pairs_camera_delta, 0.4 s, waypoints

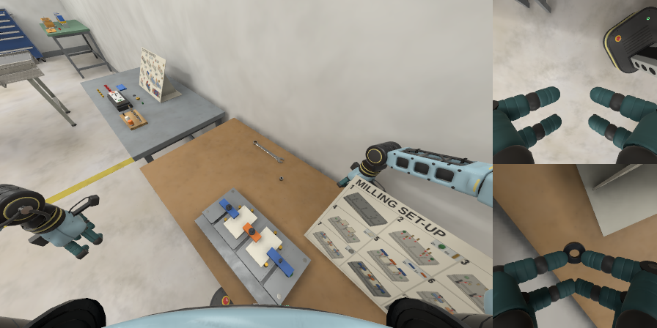R 420 111 672, 0 65 76, -96 21 -17, 12, tips 19 -14 108, 19 14 109, -19 5 108, -19 -6 108. L -450 218 480, -1 64 77, 82 44 -37, 29, tips 19 23 109, 19 -23 109, -19 -23 109, -19 23 109. Base. Head 0 50. Camera 669, 0 -65 -76

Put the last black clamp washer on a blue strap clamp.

R: position x=-170 y=-51 z=+32 rotation rx=-0.2 ry=-5.9 rz=-7.1 grip=-12 thumb thumb_x=+0 thumb_y=+4 thumb_z=-2 index index_x=+0 index_y=-6 index_z=-4 middle middle_x=+0 middle_y=-6 middle_z=-4 ring ring_x=+0 ring_y=+5 ring_z=-4 | L: position x=-1 y=+0 z=+1 grip=+1 thumb thumb_x=+0 thumb_y=+1 thumb_z=+0 index index_x=+0 index_y=-1 index_z=+0 middle middle_x=+0 middle_y=+0 middle_z=+0 ring ring_x=+0 ring_y=+0 ring_z=-1 | base forward=+0 left=+0 turn_left=+0.0 | head pan=+0.1 tilt=+0.0
